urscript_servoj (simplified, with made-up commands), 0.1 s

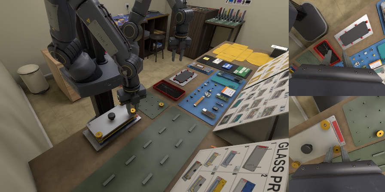R joints -25 40 -14 111 -18 36 47, 417 -112 80, 0 0 -100, 31 95 0, 25. L joints 28 8 19 121 -29 51 -28, 348 300 171, 1 0 -100, 61 79 0, 35. Torso joints 512. Base. Camera 755 -377 533, -54 54 -65, 70 72 1
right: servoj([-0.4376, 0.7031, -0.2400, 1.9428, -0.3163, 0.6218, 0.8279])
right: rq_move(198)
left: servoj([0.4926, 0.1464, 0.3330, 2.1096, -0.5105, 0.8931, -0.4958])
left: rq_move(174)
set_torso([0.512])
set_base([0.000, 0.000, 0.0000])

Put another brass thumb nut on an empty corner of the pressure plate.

right: servoj([-0.4360, 0.7098, -0.2410, 1.9433, -0.3173, 0.6144, 0.8284])
right: rq_move(222)
set_base([0.000, 0.000, -0.0001])
